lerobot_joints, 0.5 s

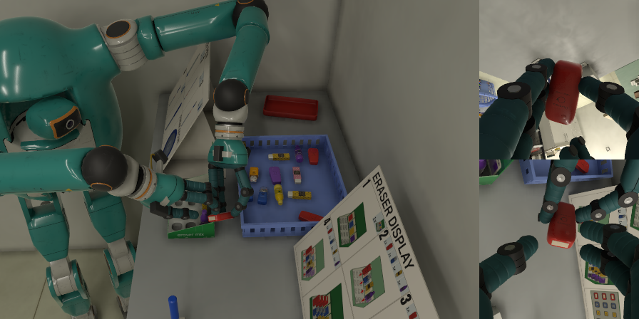R joints 96 8 -53 48 98 -66 -12, 524 240 208, 0 69 -72, 42 66 63, 36, tips 0 -27 145, 12 26 147, -12 26 147. L joints 90 93 -84 114 -87 43 73, 510 295 172, 51 -30 -80, 78 54 30, 22, tips 0 25 144, 12 -12 156, -12 -16 157. Torso joints 485. Base. Camera 1104 35 862, -68 34 -65, 43 90 2
{"right_j1.pos": 96.1, "right_j2.pos": 7.8, "right_j3.pos": -52.9, "right_j4.pos": 48.0, "right_j5.pos": 97.7, "right_j6.pos": -65.8, "right_j7.pos": -11.8, "right_grip.pos": 29, "right_thumb_x.pos": 0.0, "right_thumb_y.pos": -27.4, "right_thumb_z.pos": 145.4, "right_index_x.pos": 11.5, "right_index_y.pos": 25.8, "right_index_z.pos": 147.0, "right_middle_x.pos": -11.5, "right_middle_y.pos": 26.1, "right_middle_z.pos": 146.9, "left_j1.pos": 89.9, "left_j2.pos": 93.1, "left_j3.pos": -84.4, "left_j4.pos": 114.5, "left_j5.pos": -87.2, "left_j6.pos": 42.7, "left_j7.pos": 73.1, "left_grip.pos": 18, "left_thumb_x.pos": 0.0, "left_thumb_y.pos": 25.4, "left_thumb_z.pos": 144.1, "left_index_x.pos": 11.5, "left_index_y.pos": -11.6, "left_index_z.pos": 156.1, "left_middle_x.pos": -11.5, "left_middle_y.pos": -16.0, "left_middle_z.pos": 157.1, "t1.pos": 484.8, "forward.pos": 0.0, "left.pos": 0.0, "turn_left.pos": 0.0}

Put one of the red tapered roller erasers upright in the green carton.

{"right_j1.pos": 96.3, "right_j2.pos": 3.5, "right_j3.pos": -53.1, "right_j4.pos": 42.3, "right_j5.pos": 97.0, "right_j6.pos": -63.9, "right_j7.pos": -13.5, "right_grip.pos": 29, "right_thumb_x.pos": 0.0, "right_thumb_y.pos": -27.7, "right_thumb_z.pos": 145.3, "right_index_x.pos": 11.5, "right_index_y.pos": 25.9, "right_index_z.pos": 146.9, "right_middle_x.pos": -11.5, "right_middle_y.pos": 26.2, "right_middle_z.pos": 146.9, "left_j1.pos": 89.9, "left_j2.pos": 93.0, "left_j3.pos": -84.2, "left_j4.pos": 114.8, "left_j5.pos": -87.7, "left_j6.pos": 42.3, "left_j7.pos": 75.1, "left_grip.pos": 6, "left_thumb_x.pos": 0.0, "left_thumb_y.pos": 21.1, "left_thumb_z.pos": 143.2, "left_index_x.pos": 11.5, "left_index_y.pos": -6.9, "left_index_z.pos": 155.0, "left_middle_x.pos": -11.5, "left_middle_y.pos": -13.5, "left_middle_z.pos": 156.5, "t1.pos": 484.8, "forward.pos": 0.1, "left.pos": 0.0, "turn_left.pos": 0.0}
